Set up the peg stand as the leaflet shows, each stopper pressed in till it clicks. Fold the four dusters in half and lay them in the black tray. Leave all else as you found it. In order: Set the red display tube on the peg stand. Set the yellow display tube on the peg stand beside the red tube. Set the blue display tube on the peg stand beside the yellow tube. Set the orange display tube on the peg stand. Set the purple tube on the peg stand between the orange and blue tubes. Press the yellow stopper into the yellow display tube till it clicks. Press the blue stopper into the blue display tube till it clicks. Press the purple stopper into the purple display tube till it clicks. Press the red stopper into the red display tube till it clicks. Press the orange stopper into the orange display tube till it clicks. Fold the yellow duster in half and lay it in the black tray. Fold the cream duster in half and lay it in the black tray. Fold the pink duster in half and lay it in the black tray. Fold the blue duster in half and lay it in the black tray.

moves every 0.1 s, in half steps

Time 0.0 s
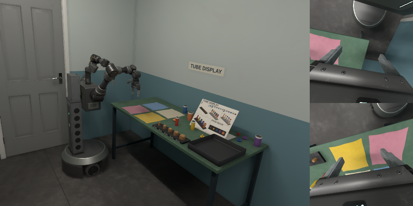C518 R458653797500600500441500581110e401587768 L377647877500600500441500581110e320579915

hold
R500498500 L500498500
R500492500e500492500 L500492500e500492500
R500484500e500484500 L500484500e500484500
R499474502e501474498 L499474502e501474503
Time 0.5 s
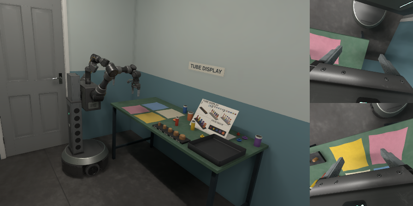C518 R458652797500600500441500581110e401586768 L377645877500600500441500581110e320578915

R497468501e501468498 L499468502e501468503
R500460500e500460500 L500460500e500460500
R500452500e499454502 L500452500e497454497
R500444500e497450507 L498444499e496450494
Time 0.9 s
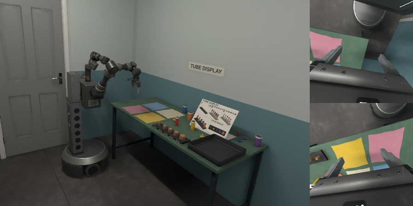C518 R458644797500600500441500581110e401578768 L377638877500600500441500581110e319570915

R498444499e497448507 L498444499e496450494
R500446500e498450506 L498448499e497452497
R500452500e500454500 L500454500e500454500
R500456500e501454498 L502456501e500454500
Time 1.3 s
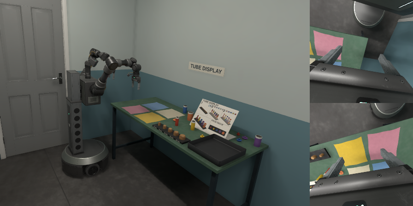C518 R458633797500600500441500581110e400568769 L377627877500600500441500581110e319561914

R500456500e501454498 L500454500e500454500
R500452500e500454500 L499452502e500454500
R500454500e500456500 L497454501e501456503
R499454502e500454500 L500454500e500454500
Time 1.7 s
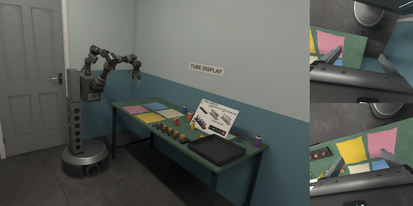C518 R458624797500600500441500581110e400559769 L377618877500600500441500581110e319552914

R500456500e501454498 L500456500e500454500
R500452500e500452500 L500452500e498452499
R498454499e500454500 L500454500e501454503
R499454502e501454498 L500454500e502454501
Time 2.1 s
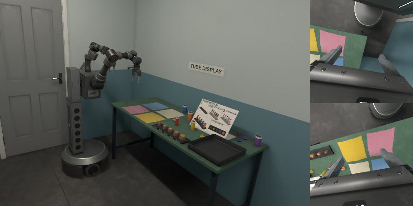C518 R458615797500600500441500581110e400550769 L377609877500600500441500581110e319542914

R499452502e500454500 L500454500e500454500
R500454500e500454500 L500454500e500454500
R500456500e500454500 L500456500e499454502
R500454500e500454500 L498454499e500454500
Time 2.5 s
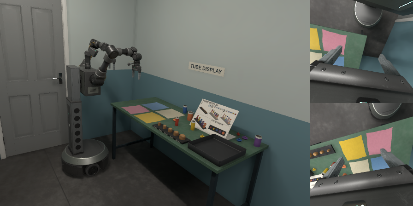C518 R458607798500600500441500581110e400541769 L377600877500600500441500581110e319533914

R500454500e501454498 L497454501e499454502
R500452500e500454500 L499452502e500454500
R498452499e500454500 L499452502e500454500
R500454500e500454500 L500456500e500456500
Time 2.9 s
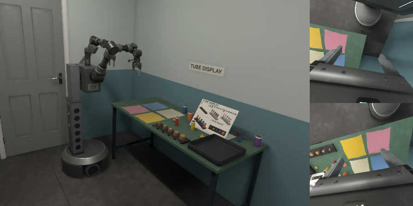C518 R458597797500600500441500581110e400532769 L377591877500600500441500581110e319524914

R500456500e500454500 L500456500e500454500
R500456500e501454498 L500456500e502454501
R500452500e500454500 L500452500e500454500
R499452502e500454500 L500452500e500454500
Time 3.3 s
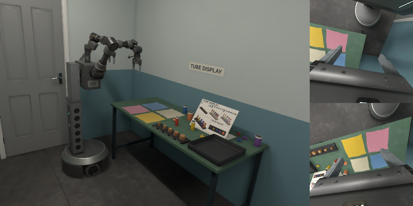C518 R458590797500600500441500581110e400523769 L377583877500600500441500581110e319515914

R499452502e500454500 L500454500e500454500
R497454501e500454500 L500454500e500454500
R498454499e501454498 L498456499e500454500
R500454500e500454500 L498454499e500454500
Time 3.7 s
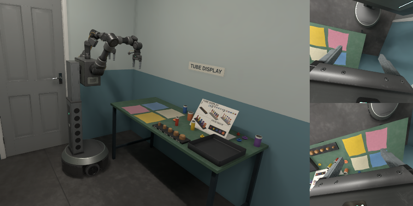C518 R458580798500600500441500581110e400514769 L377574877500600500441500581110e319506914

R500458500e501456498 L499458502e501456503
R500464500e502458494 L499462502e504458506
R500472500e504466491 L499472502e507464509
R500480500e502476494 L500480500e504474506
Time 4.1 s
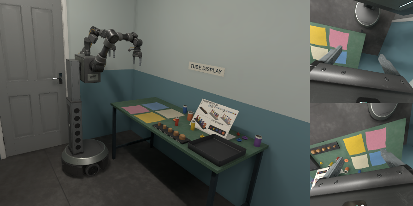C518 R458572797500600500441500581110e401506768 L377566877500600500441500581110e319498915

R500488500e501488498 L500488500e502486501
L500494500
hold
hold
hold
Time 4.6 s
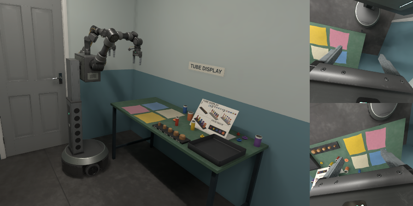C518 R458571797500600500441500581110e401505768 L377564877500600500441500581110e320497915

B500500496
B500500490
B500500481
B500500473
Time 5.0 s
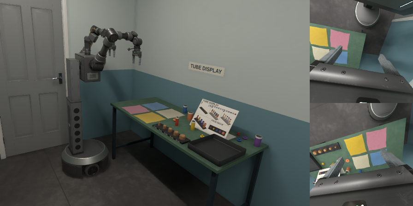C518 R457571794500600500444500583110e399505766 L378564876500600500443500582110e322497915

B500500465
R497500497 B500500458
B500500451
R499498497 L499500497 B500500446
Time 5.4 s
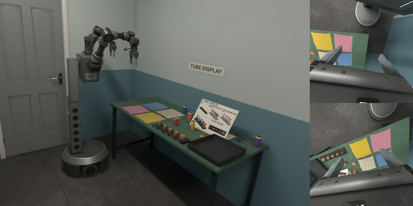C518 R450571776500600500453500588110e389505755 L381564867500600500453500588110e330497913

B500500439
R499498497 B500500434
B500500427
L499498497 B500500425
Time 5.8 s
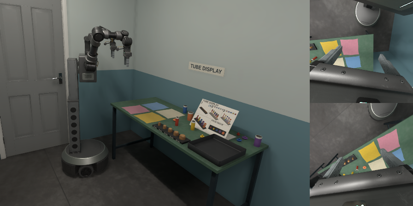C518 R435571751500600500471500596110e371505741 L385565852500600500471500596110e342497907

B500500420
B500500418
R497500501 B500500415
B500500413
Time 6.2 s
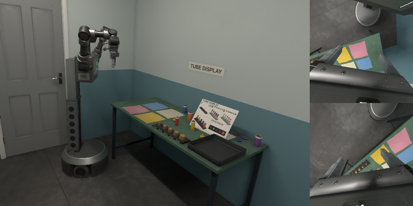C518 R410571723500600500494500600110e345505729 L385564833500600500494500600110e356497896

B500500412
B500500412
B500500413
B500500414
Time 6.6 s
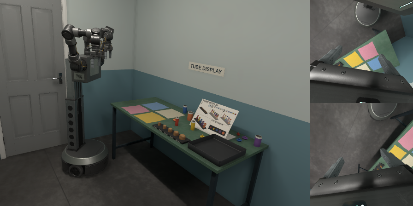C518 R376571700500600500519500598110e315505722 L380564814500600500519500598110e368497882

R499498502 B500500416
B500500419
B500500422
B500500427
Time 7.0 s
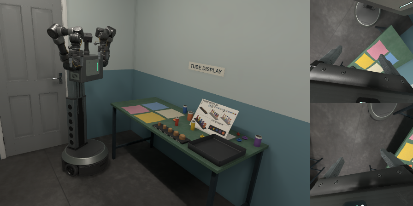C518 R340571688500600500542500591110e287505724 L371564797500600500542500591110e376497866

B500500431
B500500436
B500500441
R504498502 B500500447
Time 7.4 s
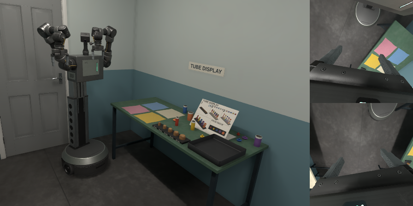C518 R310571684500600500558500581110e264505729 L361564786500600500558500581110e379497853

B500500454
L504500502 B500500461
L504500502 B500500469
R504500502 B500500477
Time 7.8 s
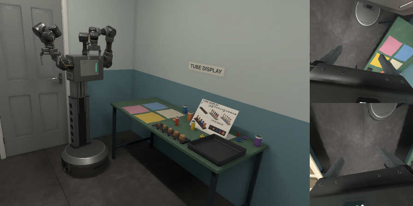C518 R292571685500600500567500574110e252505735 L354564780500600500567500574110e380497844

B500500484
R504500502
B503500498
B510500501
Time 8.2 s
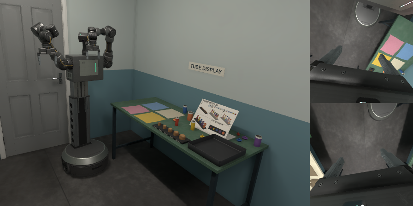C518 R288571685500600500569500572110e249505736 L352564779500600500569500572110e380497842

B520500500
B529500500
L509502493 B539500500
B547500500
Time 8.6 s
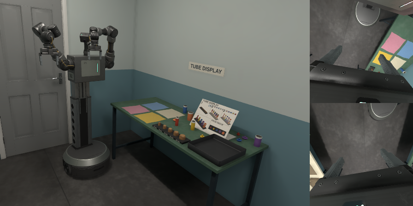C518 R294570680500600500569500572110e257505729 L358564773500600500569500572110e388496834

B554500500
B560500500
B564500500
B569500500
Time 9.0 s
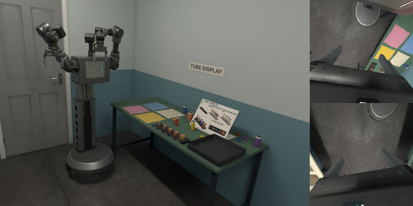C518 R311571663500600500569500572110e274505712 L375564757500600500569500572110e405496818

R503500499 B572500500
B574500500
B573500500
B571500500
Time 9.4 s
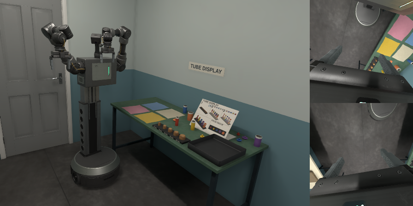C518 R336571640500600500569500572110e296505691 L400564733500600500569500572110e427496797

B568500500
B565500500
B561500500
B554500500
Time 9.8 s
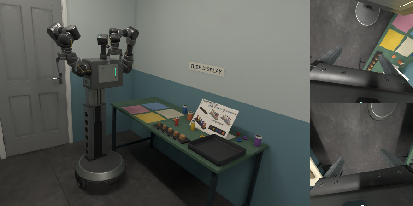C518 R353571623500600500569500572110e316505672 L417564716500600500569500572110e447496778

B547500500
B538500500
B529500500
B520500500
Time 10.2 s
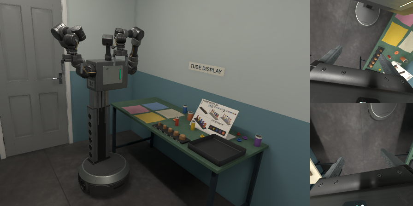C518 R368571609500600500569500572110e328505660 L432565702500600500569500572110e459496766

B510500500
B507500504
B515500513
B529501527
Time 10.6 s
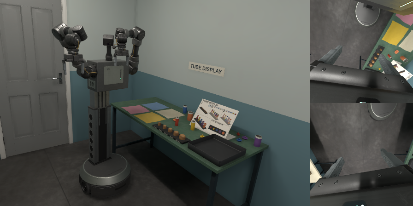C518 R370571607500600500569500572110e333505656 L434564701500600500569500573110e462496764

B543502539
R522506488 L522506488 B554502548
B561503553
R512502496 B562503556
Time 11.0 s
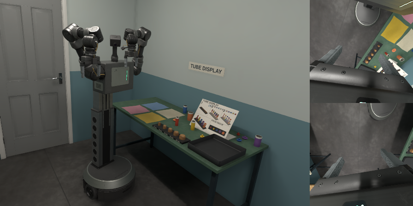C518 R409571591500600500559500581110e363505637 L460565693500600500558500581110e477496760

R500496506 B560503554
B552502546
B543502539
B530501527
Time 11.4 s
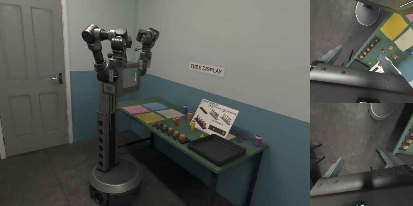C518 R447571583500600500548500588110e399505620 L484564690500600500548500588110e494496759

R491498501 B515501512
R487498501 L488498502
hold
hold
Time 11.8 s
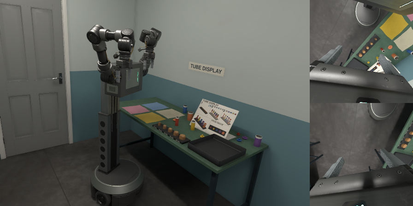C518 R457571581500600500545500589110e404505618 L490564690500600500545500590110e497497758

hold
hold
hold
hold
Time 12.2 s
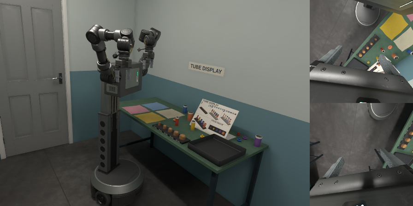C518 R457571581500600500545500589110e404505618 L490564690500600500545500590110e497496758

hold
R492498503
hold
hold
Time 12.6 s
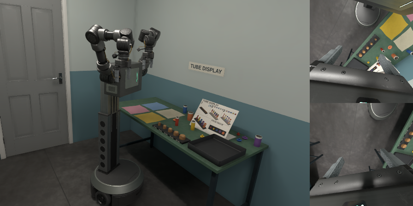C518 R456571582500600500545500589110e404505618 L489564690500600500545500590110e497496758

hold
R503500499 L507502499500496500500
L509502499497490501500
L512502498497484501500
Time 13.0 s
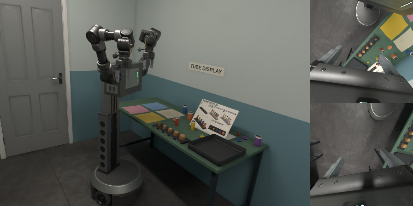C518 R457571581500600500545500590110e404505618 L491565690500600500542500591110e498497758

L520504499497478501500
L527508498497470503500
L534512497497464503500e527508507
L538512496495458502500e529508510
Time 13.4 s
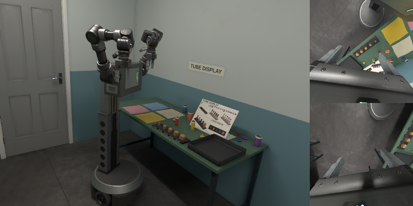C518 R457571581500600500545500589110e404505618 L496566689499600497524503597110e503498759

L542514498494452504500e532510511
L546516497493446506500e543514511
L553522498495440507500e546518510
L559526498495436507500e550520510
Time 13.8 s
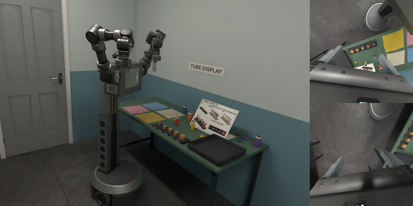C518 R456571581500600500545500589110e404505618 L504569688497600493488507599110e510501761

L563530500494430508500e553524513
L566532501494424508500e557526515
L569538505496420509500e557530515
L571544507497416512500e559534515
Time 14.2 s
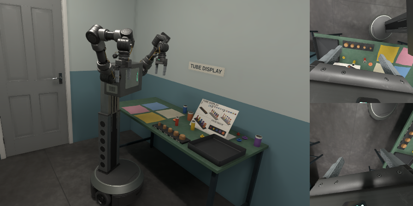C518 R457571581500600500545500589110e404505618 L517576688496599488442507581110e521506763

L573550511497412514500e560538518
L575554511498410514500e559540520
L576558516498406514500e559544520
L576564520500404515500e560546522
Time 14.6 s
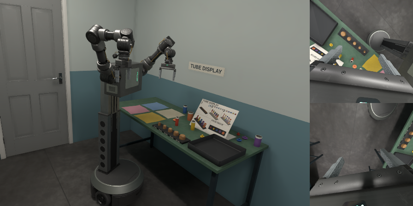C518 R457571581500600500545500589110e404505618 L532586691495599484406500533110e533514767

L574572524500402515500e559550524
L571576527502400516500e555552525
L569580533502398516500e554558526
L567582536504396517500e552558530
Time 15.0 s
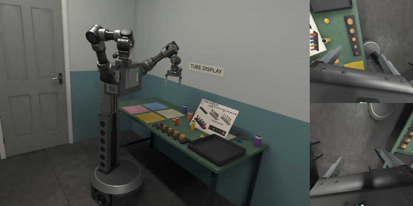C518 R457571581500600500545500589110e404505618 L546601696496598482406490466110e544524772

L565586542504398517500e550560531
L559588546504400517500e545560532
L553592550507400516500e543562533
L548590552507402516500e537560530
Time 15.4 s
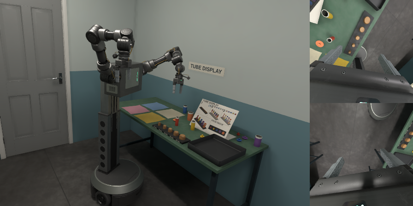C518 R457571581500600500545500589110e404505618 L558618704497598482451483415110e553536778

L542592556507402514500e534560533
L537592558507404514500e529560534
L531590560508408512500e526560530
L527586561507412509500e523556533
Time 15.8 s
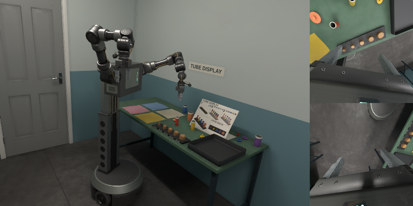C518 R457571581500600500545500589110e404505618 L566636715498599485513486402110e559548784

L522584563508414507500e521556534
L516578561508418507500e517552533
L511576563508422507500e513550531
L508570559508428506500e511548526
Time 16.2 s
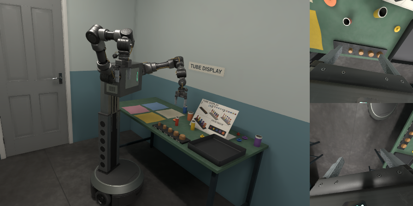C518 R457571581500600500545500589110e404505618 L569652727499599490565493424110e563559791

L504566558508434506500e508544527
L501560555507438503500e506538526
L501554550506444502500
L497548544506450502500
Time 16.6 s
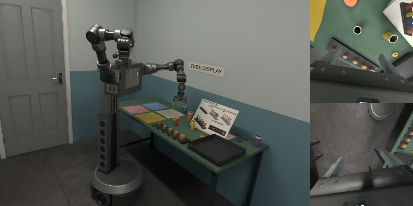C518 R457571581500600500545500589110e404505618 L570664738500600495591498458110e564567796

L496544542506456502500
L496536537506462500500
L498528532504470500500
L496524526504476500500
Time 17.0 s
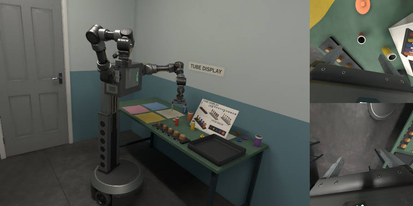C518 R457571581500600500545500589110e404505618 L569672746500600498599500483110e565572800

L497518518504482502500
L497510512502488501500e500500500
hold
hold
